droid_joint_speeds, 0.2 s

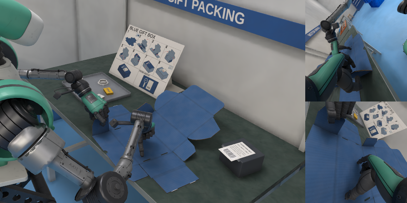R joints 45 28 -50 95 49 -62 -15, 525 -25 14, 12 -5 -99, 51 86 2, 70, tips 15 -14 122, 15 100 125, 6 43 74, -10 40 66, -21 39 59. L joints 18 58 -28 125 71 -54 -43, 408 135 49, 26 -5 -96, -20 98 -10, 16, tips 17 -25 106, 17 -69 107, 6 -44 74, -10 -40 66, -22 -39 60. Torso joints 250. Base. Camera -34 -926 817, 48 73 -49, 85 -52 6

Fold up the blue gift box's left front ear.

[0.00, 0.00, 0.00, 0.00, 0.00, 0.00, 0.00, 0.43, 0.000, 0.000, 0.000, 0.000, 0.000, 0.000, 0.000, 0.000, 0.000, 0.000, 0.000, 0.000, 0.000, 0.000, 0.000, 0.00, 0.00, 0.00, 0.00, 0.00, 0.00, 0.00, 0.86, 0.000, 0.000, 0.000, 0.002, 0.016, 0.000, 0.000, 0.000, 0.000, 0.000, 0.000, 0.000, 0.000, 0.000, 0.000, 0.000, 0.000, 0.000, 0.00]
